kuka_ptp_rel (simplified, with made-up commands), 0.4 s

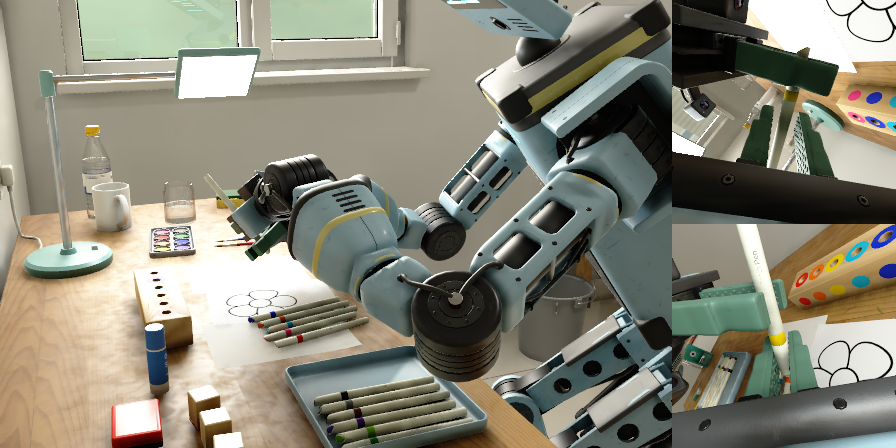R joints 68 -1 -31 91 -121 54 0, 592 116 94, 35 91 -25, 71 -42 -57, 10. L joints 84 40 -44 108 69 -52 24, 612 103 139, 52 -71 -48, 57 70 -42, 22. Torso joints 291. Base. Camera 363 1164 461, 9 -95 -29, -100 -9 -1

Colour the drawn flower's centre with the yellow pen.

R: PTP_REL {A1 5.53, A2 3.21, A3 -4.66, A4 -1.43, A5 2.24, A6 3.03, A7 -13.16}
R: GRIP(0.0)
L: PTP_REL {A1 0.03, A2 1.42, A3 0.24, A4 0.96, A5 2.35, A6 -1.57, A7 -0.57}
